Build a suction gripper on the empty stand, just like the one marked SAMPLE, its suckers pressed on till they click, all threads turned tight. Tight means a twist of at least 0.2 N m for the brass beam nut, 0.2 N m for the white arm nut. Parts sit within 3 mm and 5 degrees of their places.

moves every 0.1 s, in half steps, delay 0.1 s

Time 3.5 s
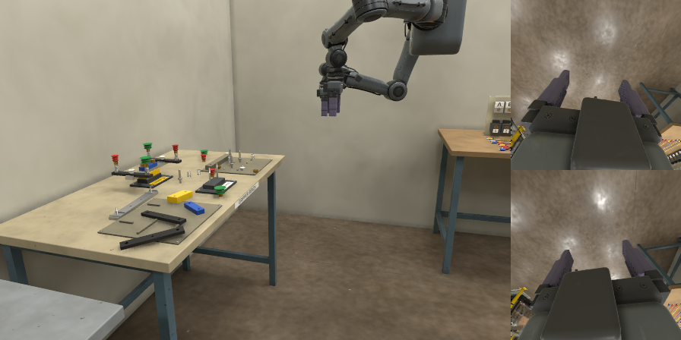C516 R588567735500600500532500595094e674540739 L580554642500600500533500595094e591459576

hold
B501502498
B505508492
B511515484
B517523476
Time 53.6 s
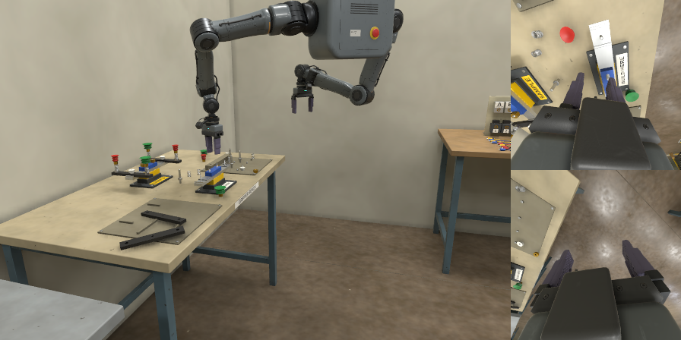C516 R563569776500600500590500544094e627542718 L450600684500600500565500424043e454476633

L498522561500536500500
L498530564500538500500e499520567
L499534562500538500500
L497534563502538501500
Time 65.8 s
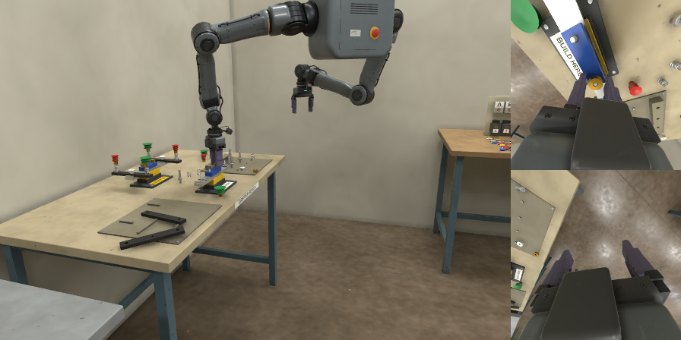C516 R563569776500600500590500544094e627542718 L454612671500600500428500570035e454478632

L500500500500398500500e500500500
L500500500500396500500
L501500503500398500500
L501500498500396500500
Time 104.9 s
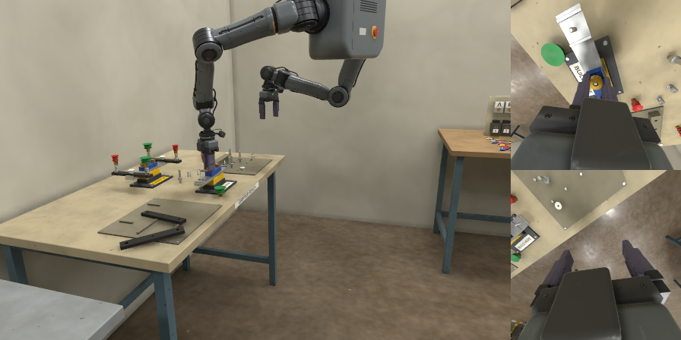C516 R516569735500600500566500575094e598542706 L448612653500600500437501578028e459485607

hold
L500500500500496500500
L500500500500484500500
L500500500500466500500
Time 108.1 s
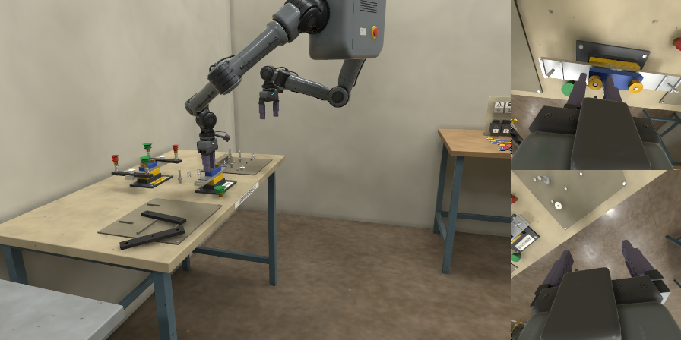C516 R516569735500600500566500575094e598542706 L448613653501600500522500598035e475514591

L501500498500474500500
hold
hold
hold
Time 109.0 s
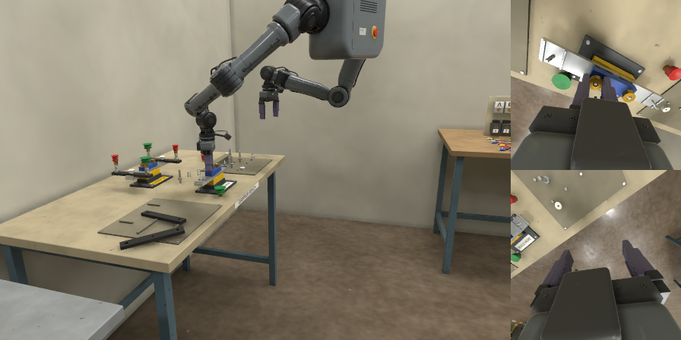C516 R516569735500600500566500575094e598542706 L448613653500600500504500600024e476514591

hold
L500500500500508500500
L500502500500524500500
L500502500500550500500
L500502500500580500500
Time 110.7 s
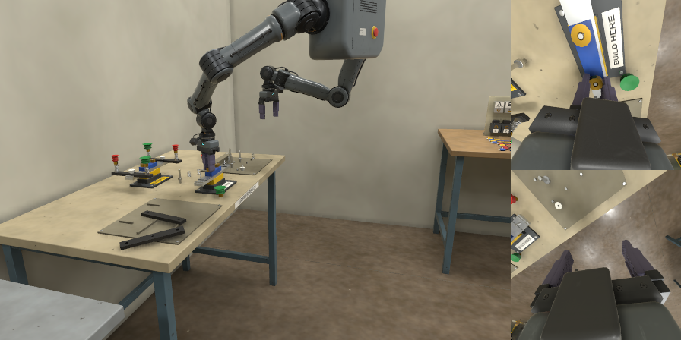C516 R516569735500600500566500575094e598542706 L448613653500600500556500417024e466501596

L502500501500606500500
L502500501501606498500
L502500501501606498500
L502500501500606500500
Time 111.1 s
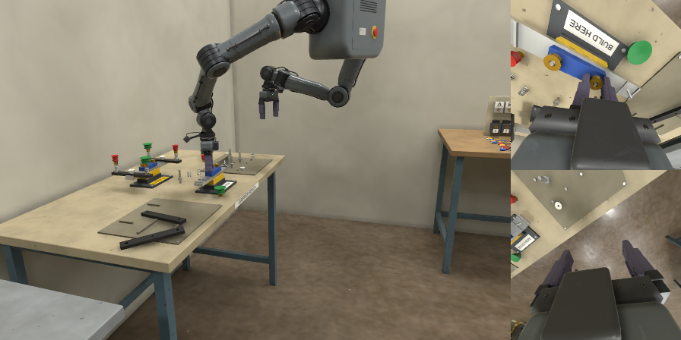C516 R516569735500600500566500575094e598542706 L448613653500600500479500402024e464497598

L502500501500606500500
L502500501501606498500e487476516
L502500501501606498500
L502500501500606500500
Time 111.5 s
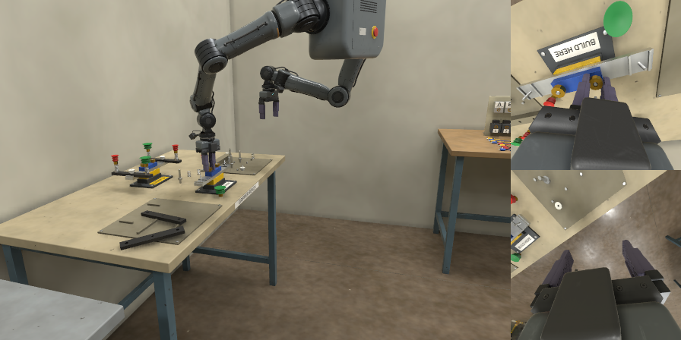C516 R516569735500600500566500575094e598542706 L448613653500600500415500447024e462493601

L502500501500606500500
L500500500501606498500
L500500500501604498500
L500500500500604500500
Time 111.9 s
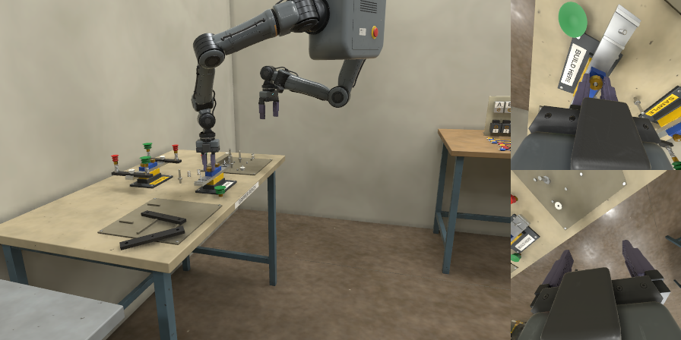C516 R516569735500600500566500575094e598542706 L448613653500600500403500525024e460488604

L500500500500592500500
L500500500500566500500
L500500500500538500511
hold
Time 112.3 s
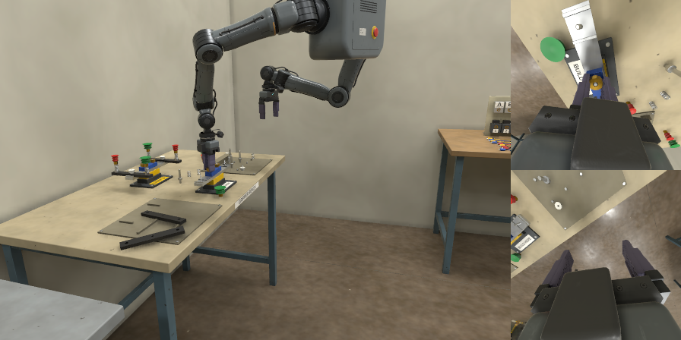C516 R516569735500600500566500575094e598542706 L448613653500600500434500575024e459486607

L499500502500504500500
hold
hold
L500500500
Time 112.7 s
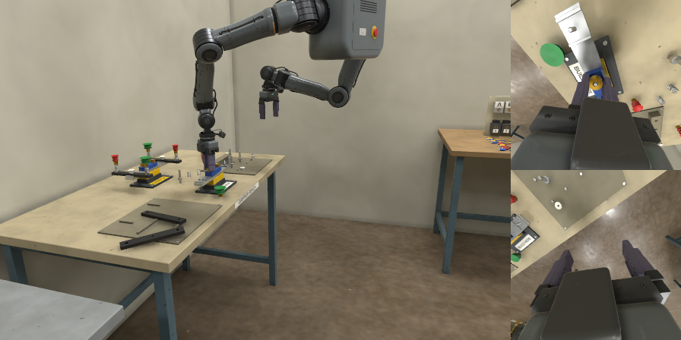C516 R516569735500600500566500575094e598542706 L448613653500600500437500578035e459486607

L501500498500490500500
L501500498500476500500
L500500500500450500500
L499500502500420500500
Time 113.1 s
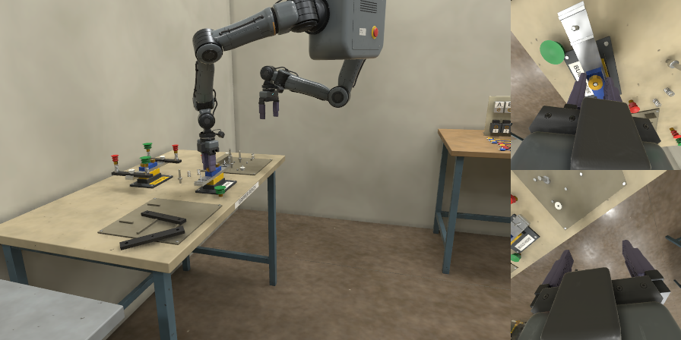C516 R516569735500600500566500575094e598542706 L448613653500600500427500569035e459487606

L500500500500402500500e505514489
L501500498500394500500
L500500500500394500500
L500500500500394500500
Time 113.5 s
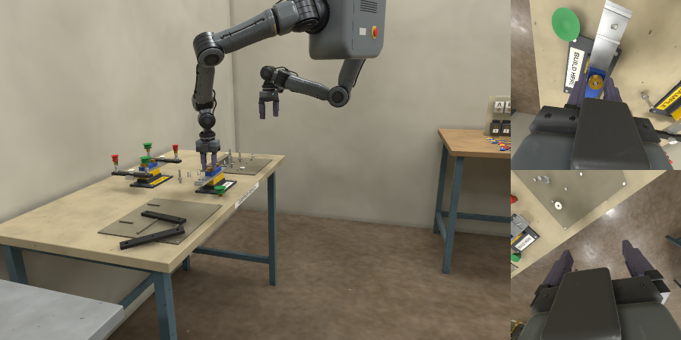C516 R516569735500600500566500575094e598542706 L448613653500600500400500501035e461491602

L498500499500394500500
L498500499500394500500
L500500500500394500500
L502500501500396500500
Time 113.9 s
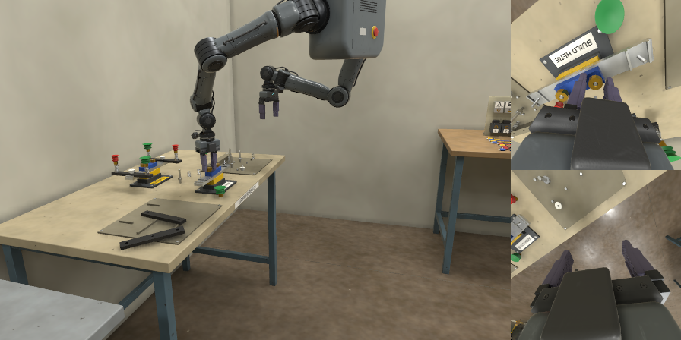C516 R516569735500600500566500575094e598542706 L448613653500600500430500428035e463495598

L500500500498396499500
L500500500498394499500
L500500500500394500500e508514491
L501502498499394502500
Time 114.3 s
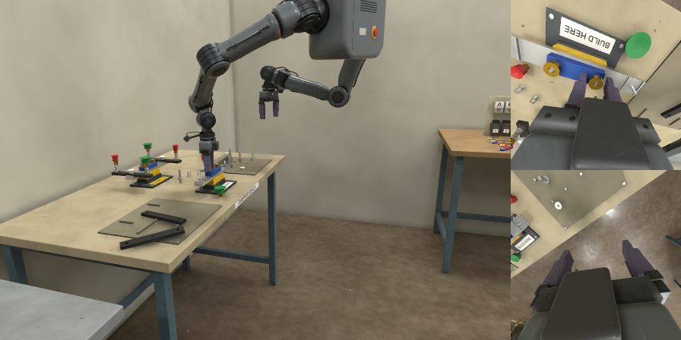C516 R516569735500600500566500575094e598542706 L448613653501600500504500400035e465499596

L500500500500394500500
L502500501500394500500
L500500500500394500500
L500500500500394500500
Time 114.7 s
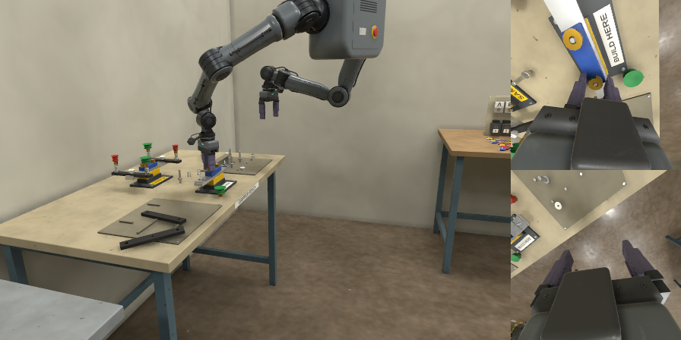C516 R516569735500600500566500575094e598542706 L448613653500600500575500434035e468503594

L500500500498396499500
L500502500498396499500e508514498
L500502500500394500500
L500500500499394502500
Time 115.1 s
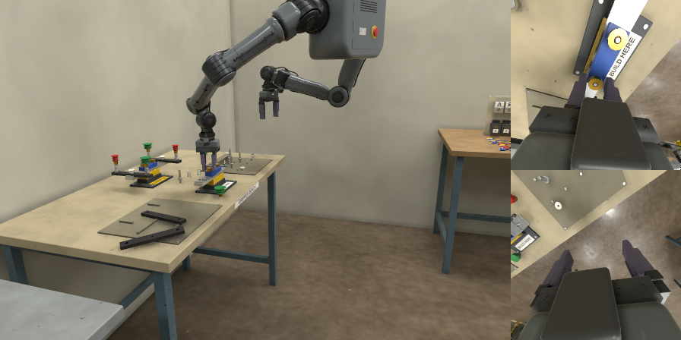C516 R516569735500600500566500575094e598542706 L448613653501600500600499508035e470507593

L500500500500394500500
L500500500500394500500
L500500500500394500500
L502500501500394500500
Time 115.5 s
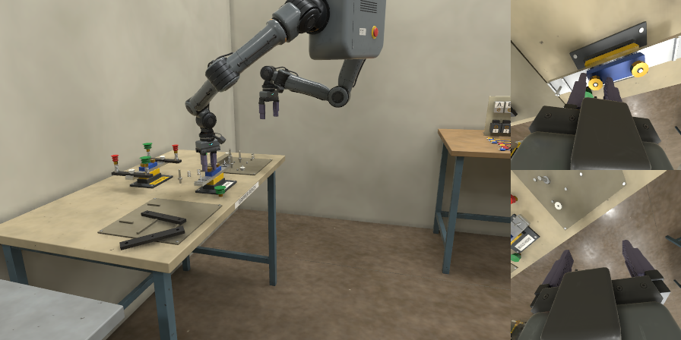C516 R516569735500600500566500575094e598542706 L448613653500600500563500578035e474512592

L500500500500410500500
L498500499500436500500e504506501
L500500500500462500500
L500500500500484500500
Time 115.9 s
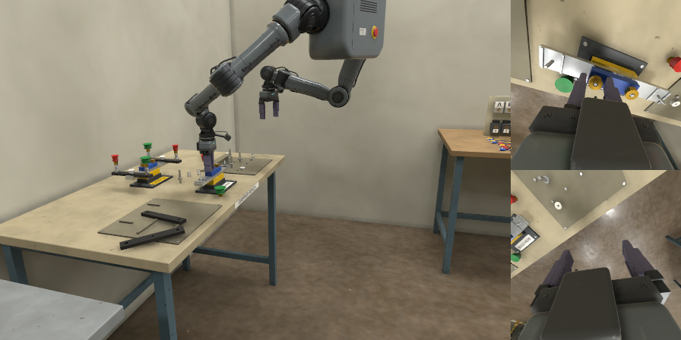C516 R516569735500600500566500575094e598542706 L448613653500600500508500600035e475514591

hold
hold
hold
L499500502500500500475
hold
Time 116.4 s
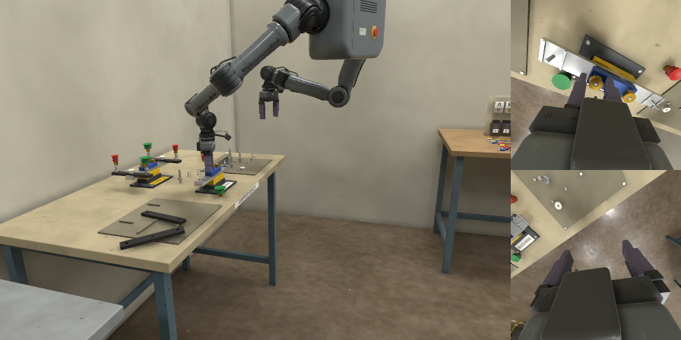C516 R516569735500600500566500575094e598542706 L448613653500600500505500600035e476514591

hold
hold
hold
hold
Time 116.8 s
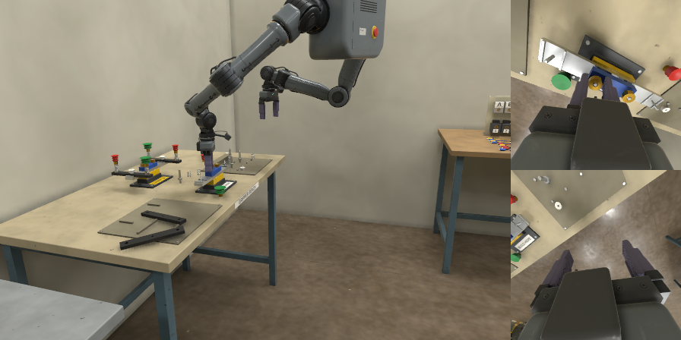C516 R516569735500600500566500575094e598542706 L448613653500600500504500600024e476514591

hold
hold
L500500500500510500500
L500500500500524500500
L502502501500548500500
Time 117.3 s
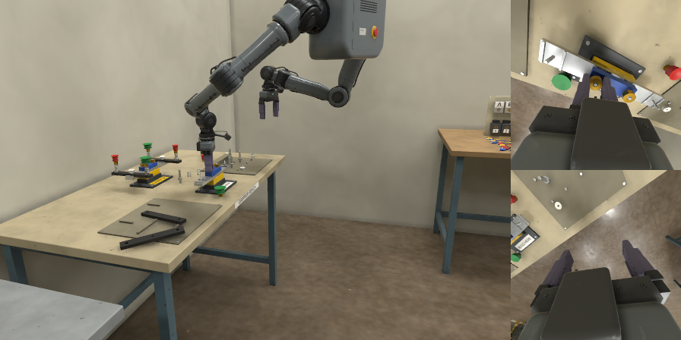C516 R516569735500600500566500575094e598542706 L448613653500600500510500600024e475514591

L502502501500580500500
L502502501500600500500
L500502500500606500500
L500500500500606500500
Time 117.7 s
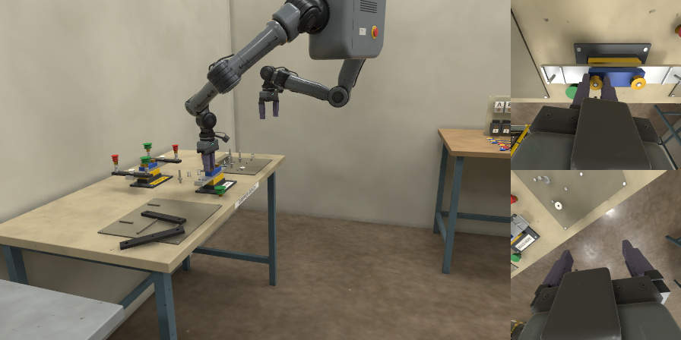C516 R516569735500600500566500575094e598542706 L448613653500600500566500575024e473510592

L500500500500604500500
L500500500500606500500
L500500500500606500500e483476508
L500500500500606500500
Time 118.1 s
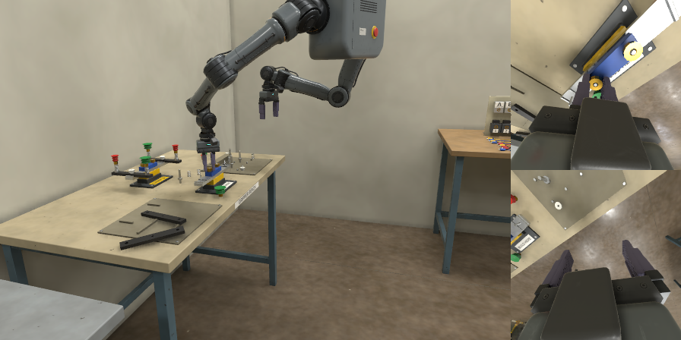C516 R516569735500600500566500575094e598542706 L448613653500600500600500504024e469506593

L500500500500606500500
L500500500500606500500
L500500500500606500500
L500500500500606500500
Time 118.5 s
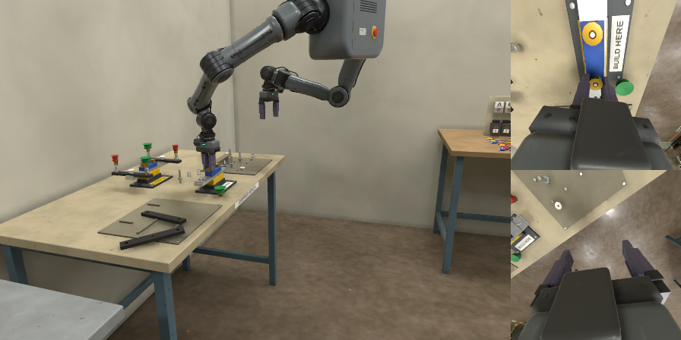C516 R516569735500600500566500575094e598542706 L448613653500600500572500430024e467502595

L500500500500606500500
L500500500500606500500
L500500500500604500500
L500500500500606500500e486478517
